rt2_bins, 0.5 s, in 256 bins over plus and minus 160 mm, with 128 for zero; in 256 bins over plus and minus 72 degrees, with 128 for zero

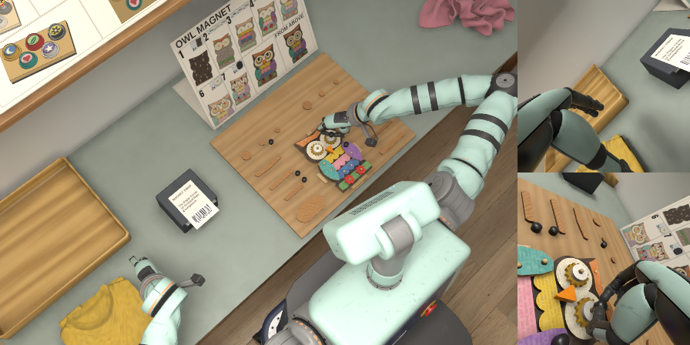R 425 -280 46, 0 1 -100, 81 58 0, 4, tips 15 27 90, 15 49 92, 5 37 54. L 401 334 190, -1 0 -100, -100 0 1, 81, tips 13 10 103, 18 -89 104, 3 -90 105. Base. Camera 76 344 1431, 27 -27 -93, -67 -74 2

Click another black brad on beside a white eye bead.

0 128 127 122 130 126 128 255 128 128 128 128 128 128 128 128 128 128 128 128 128 128 128 0 128 128 128 128 128 128 128 128 128 128 128 128
